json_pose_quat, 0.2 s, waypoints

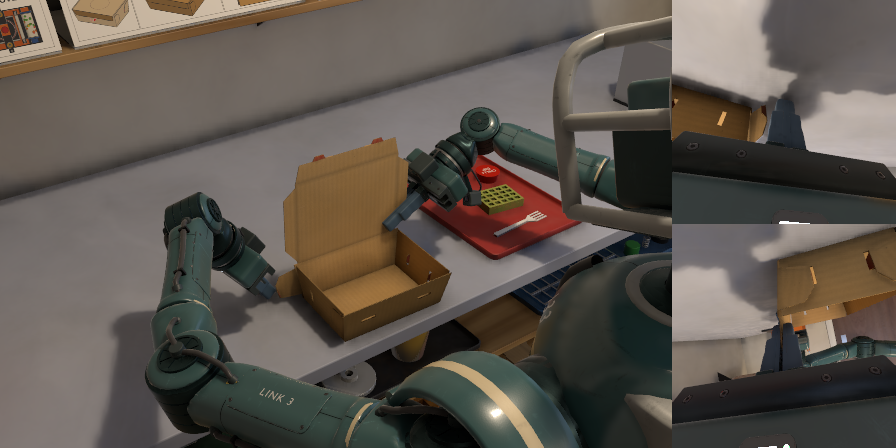R 589 -121 83, 3 85 -53, -100 4 0, 1. L 621 91 18, 7 -54 -84, 99 15 -1, 0. Base. Camera -258 570 789, 69 -48 -55, -57 -82 0
{"right": {"position": [0.589, -0.121, 0.083], "rotation": [0.348, -0.605, 0.632, 0.336], "gripper": 0.001}, "left": {"position": [0.621, 0.091, 0.018], "rotation": [0.212, 0.625, 0.728, -0.188], "gripper": 0.000}, "base": [0.000, 0.000, 0.000]}

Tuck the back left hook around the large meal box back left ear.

{"right": {"rotation": [0.349, -0.606, 0.632, 0.335], "gripper": 0.000}, "left": {"position": [0.602, 0.083, 0.023], "rotation": [0.203, 0.656, 0.700, -0.196]}}
